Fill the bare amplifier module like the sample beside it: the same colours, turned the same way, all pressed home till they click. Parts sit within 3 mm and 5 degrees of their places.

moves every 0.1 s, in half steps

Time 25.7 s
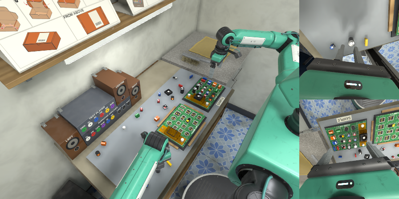C547 R586662449500600500437500422110e677625458 L495698325501600500594499534030e461633238

L435534424498514501500
L455554447498510501500
L476540474
L493514492501502502500
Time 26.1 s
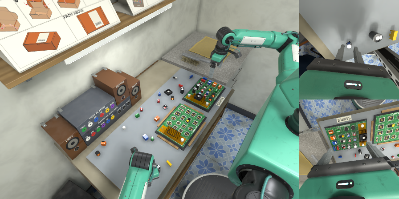C547 R586662449500600500437500422110e677625458 L484707312501600499596499527030e468635223

hold
hold
hold
hold
hold
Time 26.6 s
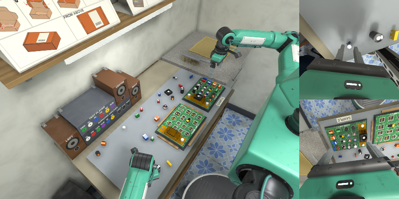C547 R586662449500600500438500422110e677625458 L484707312500600500596500526030e468635222

L501498502
hold
hold
hold
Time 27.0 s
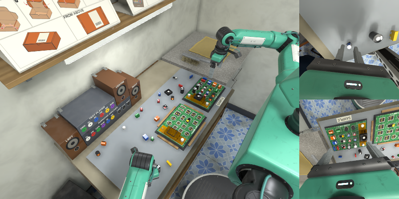C547 R586662449500600500437500422110e677625458 L484707313500600500596500527030e468635223

L502512499
L502522499
L502522499
L502514499
